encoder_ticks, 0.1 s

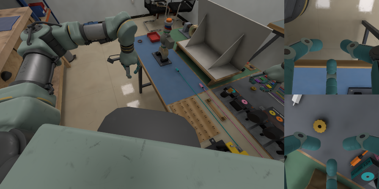R joints 78 64 -73 60 -139 107 18, 520 -620 64, 7 -13 -99, -54 83 -15, 37, tips 0 -27 132, 23 13 133, -23 13 133. L joints 90 33 -87 107 -127 114 96, 474 130 102, 0 0 -100, 50 87 0, 33, tips 0 24 146, 21 -12 146, -22 -13 147. Torso joints 295. Base. Camera 93 8 515, 51 8 -86, 14 -99 0
2938,2773,1219,2725,464,3264,2247,37,0,-27,132,23,13,133,-23,13,133,3076,2422,1063,3260,606,3349,3143,33,0,24,146,21,-12,146,-22,-13,147,295,0,0,2048

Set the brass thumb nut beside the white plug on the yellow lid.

2932,2727,1235,2582,469,3205,2227,37,0,-26,132,23,13,133,-23,13,133,3076,2423,1063,3261,606,3349,3143,33,0,24,146,21,-12,146,-21,-13,147,295,0,0,2048
